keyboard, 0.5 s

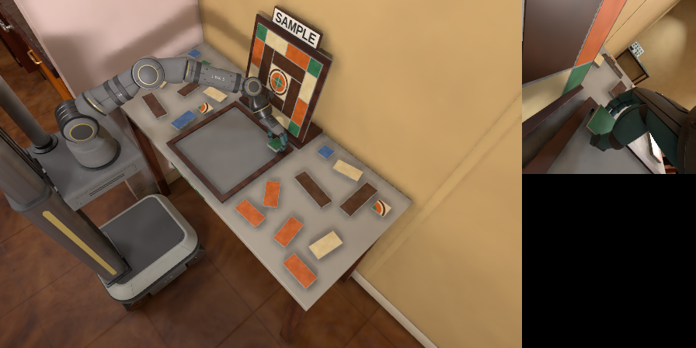R 64 917 744, 5 99 -11, 67 -12 -73, 43, tips 12 9 104, 18 65 105, 4 65 105. Base. Camera 960, 1 83 56, 100 -1 0

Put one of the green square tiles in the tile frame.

> d1 f10 w2 x15 thumb -1 -1 1 index 0 1 0
